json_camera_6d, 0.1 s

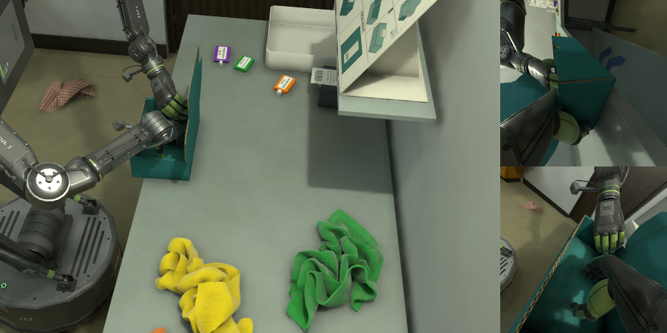R -237 -43 1670, -3 67 74, 14 -73 67, 62, tips 15 10 124, 21 86 125, 3 86 125, -13 86 121, -27 88 109. L -194 -156 1761, 69 51 51, 6 -74 67, 5, tips 12 -35 123, 20 -56 123, 4 -55 125, -13 -56 121, -28 -57 109. Base. Camera 2028, 4 -67 -74
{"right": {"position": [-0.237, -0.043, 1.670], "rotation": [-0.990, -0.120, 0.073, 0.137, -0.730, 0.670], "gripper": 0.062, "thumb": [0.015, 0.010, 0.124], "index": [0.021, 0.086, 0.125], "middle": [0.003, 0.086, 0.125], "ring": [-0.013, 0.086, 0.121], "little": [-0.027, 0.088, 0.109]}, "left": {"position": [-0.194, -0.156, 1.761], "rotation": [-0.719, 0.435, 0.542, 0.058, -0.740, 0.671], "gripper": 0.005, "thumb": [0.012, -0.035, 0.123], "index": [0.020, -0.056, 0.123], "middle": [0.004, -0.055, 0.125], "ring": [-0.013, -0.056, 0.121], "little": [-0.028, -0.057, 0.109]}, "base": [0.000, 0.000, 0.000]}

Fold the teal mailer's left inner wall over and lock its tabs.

{"right": {"position": [-0.238, -0.039, 1.669], "rotation": [-0.990, -0.126, 0.062, 0.134, -0.714, 0.687], "gripper": 0.065, "thumb": [0.015, 0.007, 0.124], "index": [0.021, 0.087, 0.125], "middle": [0.004, 0.087, 0.125], "ring": [-0.013, 0.088, 0.121], "little": [-0.027, 0.090, 0.109]}, "left": {"position": [-0.194, -0.152, 1.768], "rotation": [-0.695, 0.447, 0.564, 0.066, -0.741, 0.668], "gripper": 0.000, "thumb": [0.016, -0.049, 0.118], "index": [0.020, -0.054, 0.122], "middle": [0.005, -0.051, 0.123], "ring": [-0.013, -0.054, 0.121], "little": [-0.028, -0.057, 0.109]}, "base": [0.000, 0.000, 0.000]}
